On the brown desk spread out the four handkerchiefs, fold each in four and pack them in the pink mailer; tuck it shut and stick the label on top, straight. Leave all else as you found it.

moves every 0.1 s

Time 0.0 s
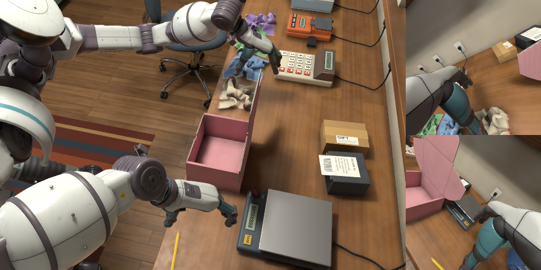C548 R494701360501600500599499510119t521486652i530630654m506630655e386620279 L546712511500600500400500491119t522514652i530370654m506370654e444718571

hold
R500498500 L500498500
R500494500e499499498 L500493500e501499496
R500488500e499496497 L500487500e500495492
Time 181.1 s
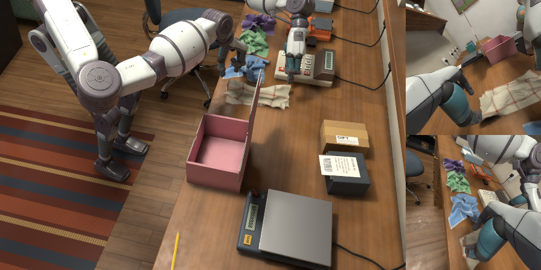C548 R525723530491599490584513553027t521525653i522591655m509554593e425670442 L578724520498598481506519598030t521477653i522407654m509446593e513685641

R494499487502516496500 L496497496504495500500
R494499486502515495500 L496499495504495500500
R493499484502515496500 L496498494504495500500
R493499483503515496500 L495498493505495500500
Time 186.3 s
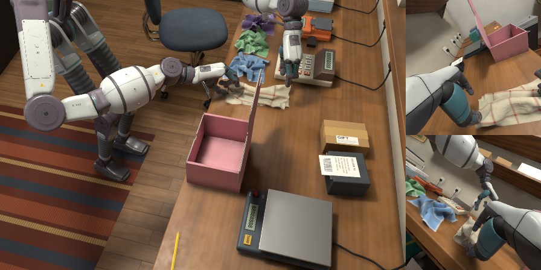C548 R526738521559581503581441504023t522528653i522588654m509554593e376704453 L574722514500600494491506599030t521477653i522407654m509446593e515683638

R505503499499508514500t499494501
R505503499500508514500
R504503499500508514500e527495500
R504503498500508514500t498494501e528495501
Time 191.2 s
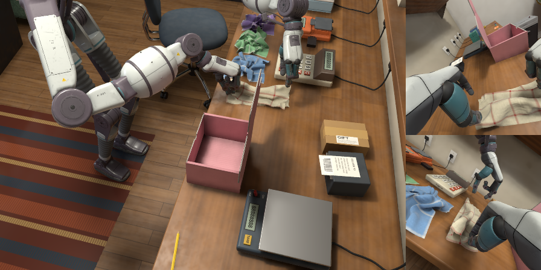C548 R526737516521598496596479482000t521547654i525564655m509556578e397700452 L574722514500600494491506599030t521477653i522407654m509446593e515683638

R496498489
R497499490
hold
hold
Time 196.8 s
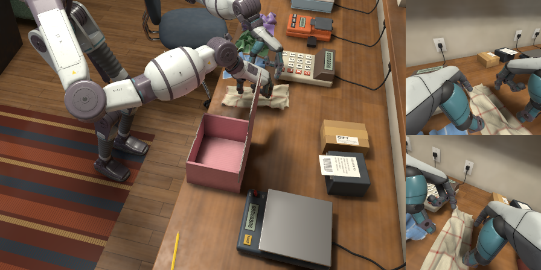C548 R547729504507597523597499474053t521508653i521607655m509555593e413690449 L556728528485588454405500531053t521492653i521392654m509446593e485709660

R506502499 L495506499498495501500
L498502499499497500500
R500500500500500500500
hold
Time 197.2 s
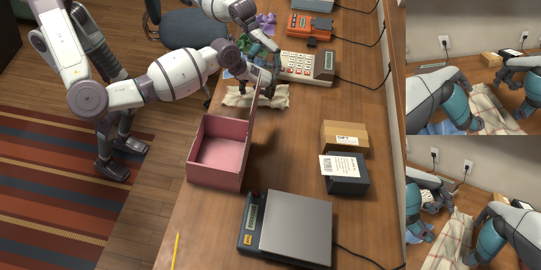C548 R549729504507597524597500474053t521508653i521607655m509555593e414690450 L555729528487587452403499525053t521492653i521392654m509446593e482711660

R500501500
hold
hold
R499502502500499500500 L498503500
R498506504500497500500 L497507499500499500500
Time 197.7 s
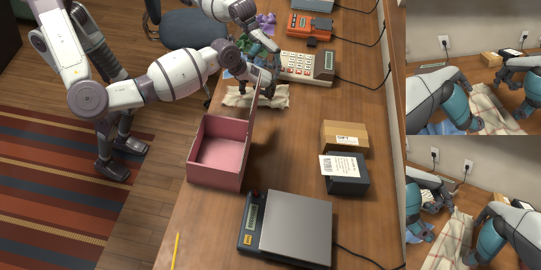C548 R549730504507597524597500474053t521508653i521607655m509555593e414690450 L555730528487587452403499525053t521492653i521392654m509446593e482711660

R497512506500494499500 L496513497500497500500
R497516507501492499500 L496517496500495499500
R498518506501494499500 L496520496500496499500
R500517504500496499500 L497520497500498499500
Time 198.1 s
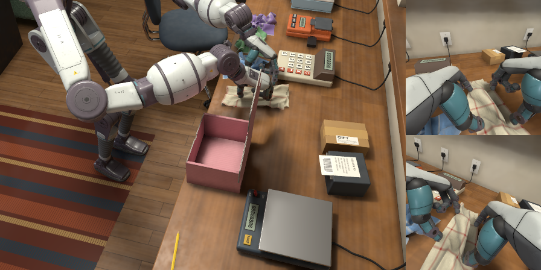C548 R548736507505597525599499483053t521508653i521607655m509555593e412691451 L553736526490587451402500520053t521492653i521392654m509446593e477715658

R500514502 L499516499
R500509500 L500510500500499500500
L500504500
R500501500
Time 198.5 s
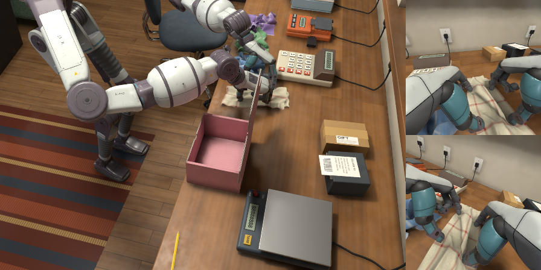C548 R548740507505597525599498485053t521508653i521607655m509555593e412693452 L553741526491587451402500519053t521492653i521392654m509446593e475716657

hold
hold
L500501499
R500502501 L500502499
R500503501 L500503499
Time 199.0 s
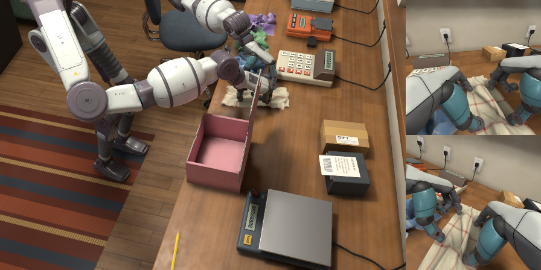C548 R548741508506597525599498485053t521508653i521607655m509555593e412693452 L553742526491587451402500519053t521492653i521392654m509446593e475716657

R500504501 L500503499
R500503501 L500503498
R500504501 L500503498
R500504501 L499503498
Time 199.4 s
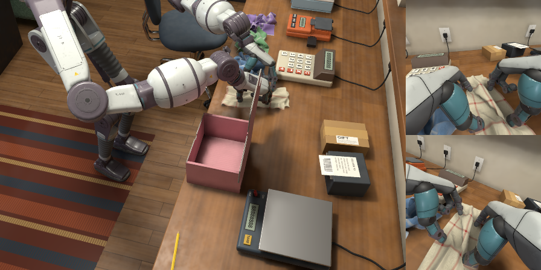C548 R548742508505597525599498485053t521508653i521607655m509555593e412693452 L553743525491587451402500519053t521492653i521392654m509446593e475717656

R500504501 L499503498
L500503498
L501503499
L500503499
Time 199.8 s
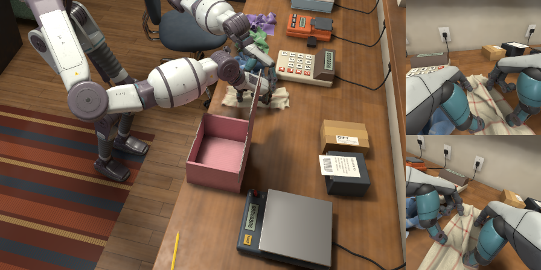C548 R548742508505597525599499485053t521508653i521607655m509555593e412693452 L553743524491587451402500519054t521493653i521392654m509446593e475717656

L500503499
hold
Rt501500500 Lt500499500
hold
R500504500500500500500 L500503499500500500500
R501504500 L500503499500501501500
R501504500501500500500
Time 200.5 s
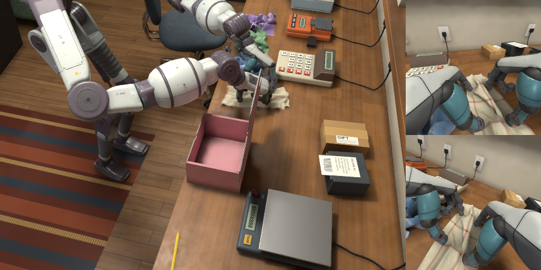C548 R548742508504597525599500485053t521508653i522608655m509555593e413693452 L553743524489587451402499520053t521492653i521392654m509446593e475717655

hold
R500504500500500500500i500501500 L500504499
Ri500501499
R501505501 Li501500500
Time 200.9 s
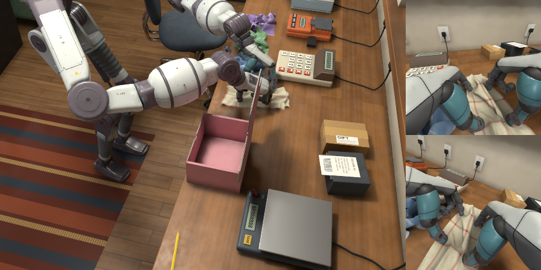C548 R548742508504597526599500485053t521508653i522608654m509555593e413693452 L553744524489587451402499520053t522492653i521392654m509446593e475717656

hold
hold
Li500501501
Lt499500500
R500504500t500504500i500495501 Lt499496500i499505500
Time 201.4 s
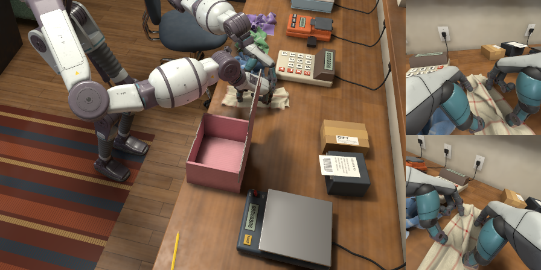C548 R548742508504597526599500486053t521507653i522608654m509555593e413693453 L553743524490587451402500520053t522492653i522392655m509446593e475717656

R500504500500500500500t500505500i500493501 Lt499495500i499503500
Rt500505500 Lt500495500
R500505500t500505500 Lt500495500i500504500
Rt500505500i500496500 Lt500495500
Ri500496500 Lt499495500
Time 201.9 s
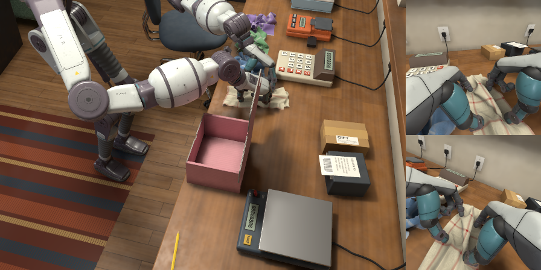C548 R548742508504597526599500486046t522512653i522603655m509555593e413693452 L553744524490587451402500520047t522487653i522394655m509446593e475717656

Rt500505500i500496500 Lt499495500i500504500
Ri500495500
Rt499505500 Lt499496500
Ri500495500 Lt499496500i500504500
Rt499505500i500495500 Lt499496500
R500505500500500501500i500495500 Lt499496500i500505500
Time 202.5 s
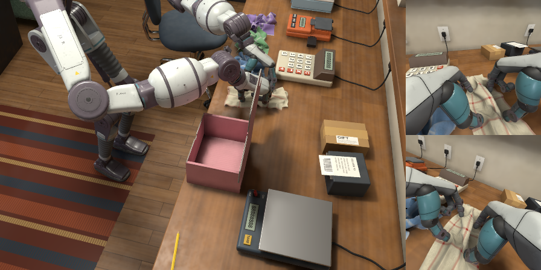C548 R548742508504597526599500486039t522517653i522599655m509555593e413693452 L553743524490587451402500520043t523484653i522396655m509446593e475717656

Ri500495500
Rt500504500i500495500 Li499505500
Rt500504500i500495500 Lt498496500
Ri500494500
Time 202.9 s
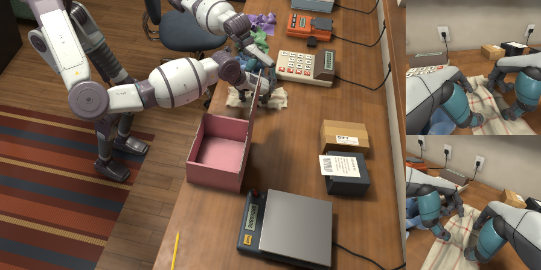C548 R548742508504597526599500486034t522520653i522595655m509555593e413693452 L553743524490587451402500520040t522482654i521398655m509446593e475717655

Rt499504500 Lt499496500i500505500
Rt500504500i501494500
Rt500504500i501494500 Lt499496500i500505500
Rt500505500i501494500 Li500505500
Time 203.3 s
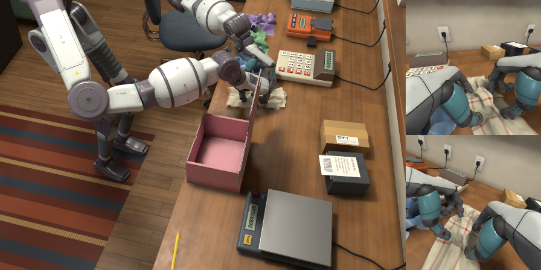C548 R548742508504597526599500486029t522523653i522589655m509555593e413693452 L553743524490587451402500520037t523481654i522400655m509446593e475717655

Rt499505500i500494500 Lt499496500
Rt499505500i500494500 Li500505500
Rt499505500i500494500 Lt499496500i500505500
Rt500506500i501493500 Lt499495500i500505500
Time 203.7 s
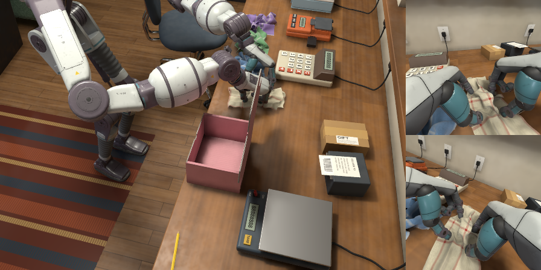C548 R548742508504597526599500486022t522527654i523583655m509555593e413693452 L553743524489587451402500520034t523479654i522403655m509446593e475717655

Rt499506500i501493500 Li500505500
Rt499506500i501493500 Lt499495499i500506499
Rt499507500i501493500 Lt499495499
Rt499507499i501493499 Lt498495499i500505500
